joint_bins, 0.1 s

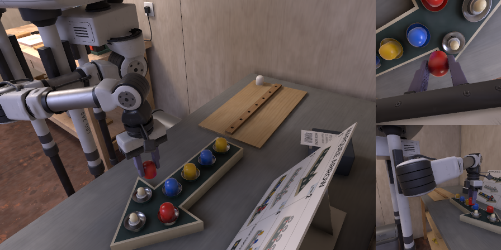R joints 114 91 -78 133 -80 98 -134, 471 -258 119, 0 1 -100, -45 -89 -1, 35. Torso joints 612. Base. Camera 831 -654 597, -42 72 -56, 89 46 -7

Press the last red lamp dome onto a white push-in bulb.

130 126 129 124 126 130 122 0 127 128 128 128
